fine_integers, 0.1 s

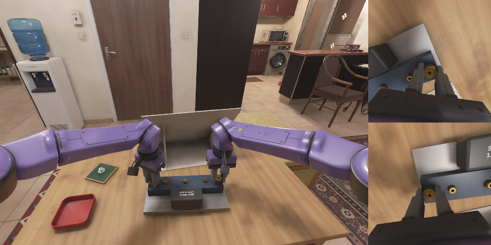R 569 -127 67, 0 0 -100, -8 100 0, 26. L 556 121 67, 0 0 -100, 52 85 0, 26. Base. Camera 125 1 568, 86 0 -50, 0 -100 0
56917,-12665,6718,1293,-31377,-37,2632,55588,12095,6748,-8492,-30223,-3,2631,0,0,0

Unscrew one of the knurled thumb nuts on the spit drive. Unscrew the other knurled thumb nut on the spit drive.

57045,-12660,6753,1159,-31397,-40,3632,55613,12010,6696,-8498,-30236,-7,4131,-7,0,5
